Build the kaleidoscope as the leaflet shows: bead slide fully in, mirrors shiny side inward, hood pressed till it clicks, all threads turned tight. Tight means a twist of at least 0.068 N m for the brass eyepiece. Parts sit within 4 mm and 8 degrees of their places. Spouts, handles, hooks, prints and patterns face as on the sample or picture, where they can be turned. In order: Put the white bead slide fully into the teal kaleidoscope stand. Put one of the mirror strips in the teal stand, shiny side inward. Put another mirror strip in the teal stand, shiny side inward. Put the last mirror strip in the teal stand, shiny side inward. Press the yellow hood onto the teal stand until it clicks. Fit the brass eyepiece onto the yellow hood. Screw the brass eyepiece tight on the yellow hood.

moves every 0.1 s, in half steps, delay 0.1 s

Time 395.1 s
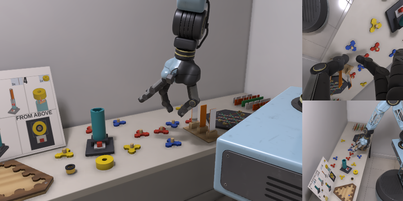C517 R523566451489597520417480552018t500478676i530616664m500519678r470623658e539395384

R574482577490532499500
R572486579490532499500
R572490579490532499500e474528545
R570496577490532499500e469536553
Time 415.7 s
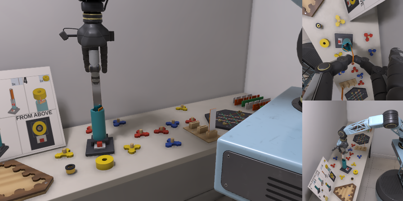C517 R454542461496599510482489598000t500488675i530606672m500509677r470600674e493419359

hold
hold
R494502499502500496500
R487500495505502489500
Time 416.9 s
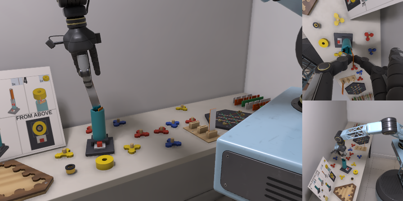C517 R448544460506599513482488598000t500488675i530606672m500509677r470600674e486426355

R516504502496500517500
R521504504496500519500
R519508504496500521500
R520510502498500518500
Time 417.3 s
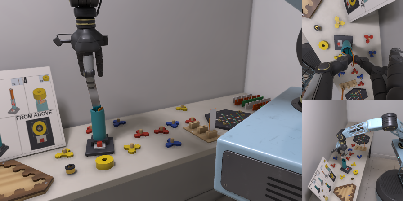C517 R451545461494599510483489598000t500488675i530606672m500509677r470600674e494419360

R516514500497500514500
R512514501499500512500
hold
R504502500
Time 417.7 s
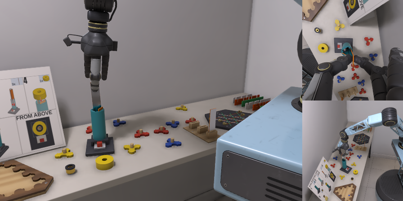C517 R453548461485598509484488598000t500488675i530606672m500509677r470600674e498416364

hold
hold
R500518502498500500500
R500540502e481520512
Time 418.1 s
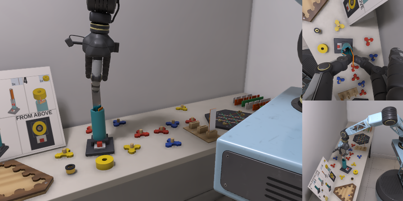C517 R454548461484598509484488598000t500488675i530606672m500509677r470600674e498416365

R500554502500500500500e477524512
R502552500e479520514
R504542500
R502532500
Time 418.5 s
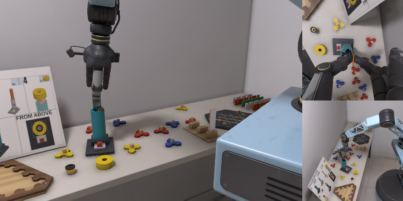C517 R454558461484598509484489598000t500488675i530606672m500509677r470600674e494420367

R500522498
R500518500t500506498i500501499m500491497r500499500
Rt500502499i500501500m500497499
Rt500499500i500501500m500500499r500501500
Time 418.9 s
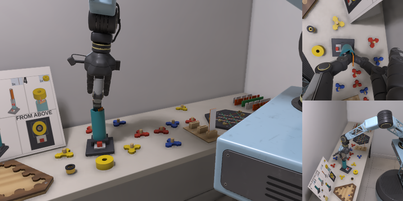C517 R454563461484598509484489598000t500488675i530606672m500509678r470600675e492422370

R500496500m500501500r500501500
R500494500t500499500
Rt500499500m500501500
Rt500497500m500502500
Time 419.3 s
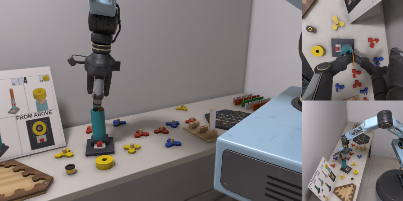C517 R454563461484598509484489598001t500486675i530606672m500511678r470600675e492422370

Rm500502499
Ri500504497m500503500r500504497
Ri500512492r500513492
Rr500514491
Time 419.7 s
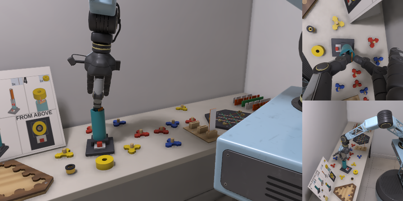C517 R454563461484598509484488598006t500484675i530605672m500513677r470601674e493422369

R502496500t500498500m500502500
R504482500t500497500i500506495m500504500r500508494
R510470501502498498500t500497500i500505496r500508493
R534474503504494496500i500509492r500508493
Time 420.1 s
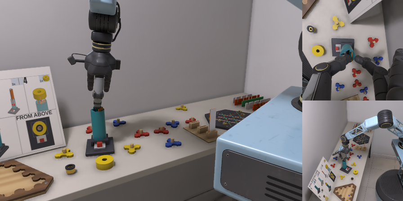C517 R454561461484598509484488598011t500482675i530615665m500516678r470616664e494420368

R561490504503492494500r500506495
R585500507503492492500i500508493r500504497e522480504
R601504508503492492500i500503497r500502498e525480508
R607506507503492492500i500505496r500501499e529478513
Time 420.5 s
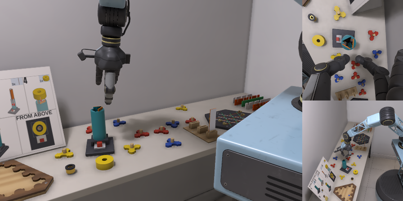C517 R466558462487599511479487597014t500480676i530620661m500518678r470624658e498416368

R607506509503492492500i500505496e532478519
R607506507501492492500i500505496e532478521
R607504507501492492500i500503497e532480521
R607504507501492492500
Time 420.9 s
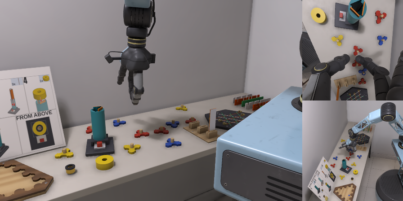C517 R489560464492599512472486595014t500480676i530624658m500518678r470625657e505411372

R607502509501492492500i500502498
R605502507501492490500
R607502507501494490500
R605502507501494490500
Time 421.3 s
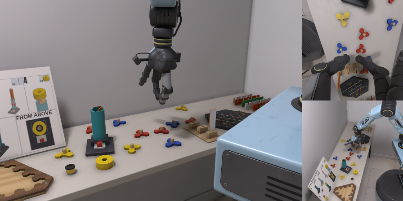C517 R514560465497599513465487593014t500480676i530623659m500518678r470625657e515406379

R607500509501492492500e528490523
R607502509501492490500e527492525
R605502507501492490500e527492527
R603504510501492488500e525494530
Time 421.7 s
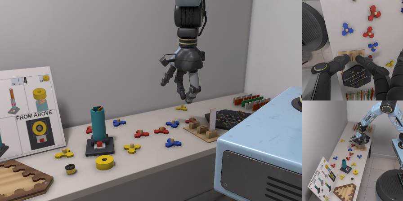C517 R534561467502599514460488591014t500480676i530623659m500518678r470625657e521404384

R597506508501490488500e519500528
R573510507501490488500e506506523
R547510505501492488500
R520508502
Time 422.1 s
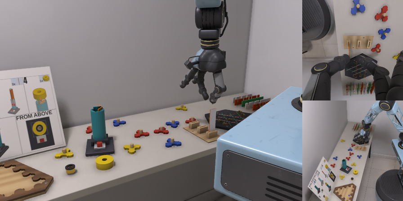C517 R554562469508599515452491588014t500480676i530623659m500518678r470625657e526403390

hold
hold
hold
R498516498i500502498
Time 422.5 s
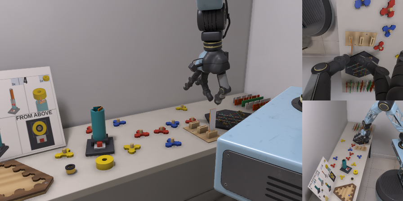C517 R557563469511598515451492587014t500480676i530623659m500518678r470625657e525404391

R498530498i500503497
R498536498
R498530498t500501500i500502498m500499500
R498526500t500504500m500496500
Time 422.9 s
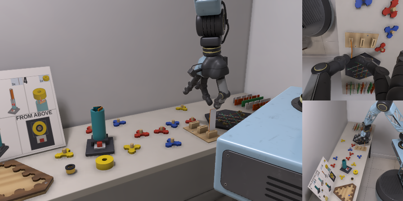C517 R557569469512598515451493587014t500480676i530623659m500518678r470625657e524407396

R498522500
R500512500500500500500t500501500m500498500
Rt500504499i500501499m500494498r500497503
Rt500499500i500503497m500501500r500500501
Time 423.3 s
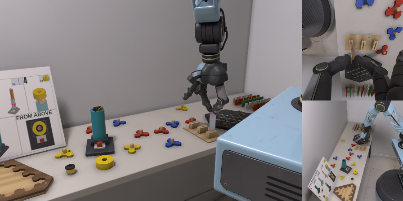C517 R556573469512598515451493587008t500483675i530622660m500515678r470625657e524408399

R500500500t500502499i500503498m500497499r500499501
Rt500500501i500504496m500501501r500501499
Rt500503501m500497501
Rt500503501
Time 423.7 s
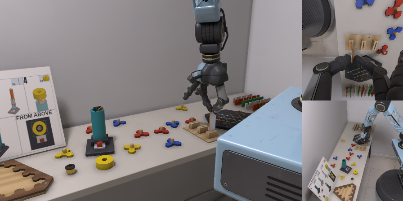C517 R556573469512598515451493587005t500484675i530623658m500513677r470623659e524408399

Rt500505500m500496500
Rt500505500m500495500
Rt500503499i500499501m500495498r500501499
Rt500505497i500495505m500490495r500498502
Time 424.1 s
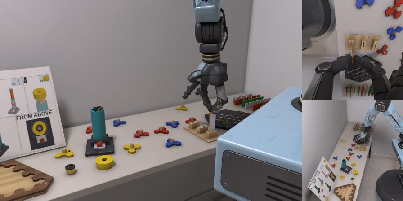C517 R556572469512598515451493587000t500488676i530624657m500511679r470623659e524408399

Rt500507496i500493506m500487493r500494505
Ri500493506r500491507
R500492500t500509496i500492506m500487494r500491506
R500480500i500492506m500487495r500494504
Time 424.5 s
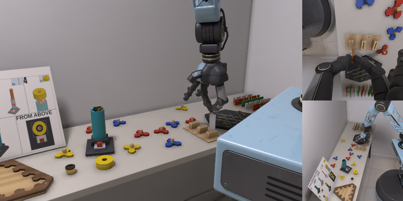C517 R556572469512598515451493587000t500488676i530617663m500509677r470613667e524408398

R500468500i500492506r500498501
R500460500i500492505
R500462500i500493505
R500470500
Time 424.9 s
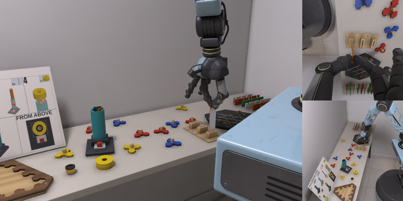C517 R556565469511598515451492587000t500488676i530607670m500509678r470603673e525404392

R500482500i500496502r500505497
Ri500502499
R500498500i500502498
Ri500499500
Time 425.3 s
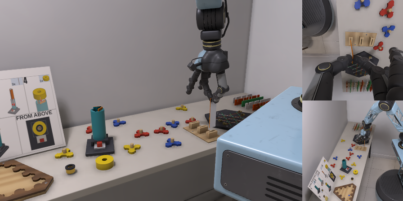C517 R556562469511598515451492587000t500488676i530605672m500509678r470607671e525404390

hold
R494496499500496500500i500495502
R484492498500486502500i500495502e507492491
R471488495500476502500i500495502e519484486
